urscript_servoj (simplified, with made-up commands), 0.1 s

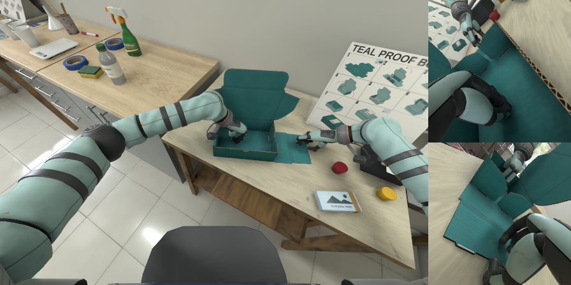R joints 17 61 -9 92 126 -76 -43, 459 -342 2, 9 19 -98, 40 89 21, 14, tips 13 20 91, 14 57 91, 5 37 62. L joints 71 23 -62 81 97 -67 -5, 479 -84 15, 1 0 -100, -7 100 0, 0, tips 11 -37 104, 18 -42 105, 3 -43 105. Torso joints 231. Base. Head 0 48. Camera 138 -1 504, 56 0 -83, 0 -100 0
right: servoj([0.2980, 1.0663, -0.1589, 1.6050, 2.1921, -1.3296, -0.7455])
right: rq_move(210)
right: set_thumb([0.013, 0.020, 0.091])
right: set_index([0.014, 0.057, 0.091])
right: set_middle([0.005, 0.037, 0.062])
left: servoj([1.2306, 0.3982, -1.0784, 1.4081, 1.6868, -1.1727, -0.0864])
left: rq_move(255)
left: set_thumb([0.011, -0.037, 0.104])
left: set_index([0.018, -0.042, 0.105])
left: set_middle([0.003, -0.043, 0.105])
set_torso([0.231])
set_base([0.000, 0.000, 0.0000])
set_head([0.0010, 0.8361])

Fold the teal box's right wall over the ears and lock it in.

right: servoj([0.3146, 1.0676, -0.1672, 1.6123, 2.1925, -1.3275, -0.7266])
right: rq_move(217)
right: set_thumb([0.014, 0.022, 0.090])
left: servoj([1.2154, 0.3885, -1.0845, 1.3863, 1.6794, -1.1632, -0.1110])
left: set_thumb([0.015, -0.058, 0.095])
left: set_index([0.017, -0.030, 0.099])
left: set_middle([0.004, -0.037, 0.102])
set_torso([0.230])
set_base([0.000, 0.000, 0.0004])
set_head([0.0022, 0.8357])
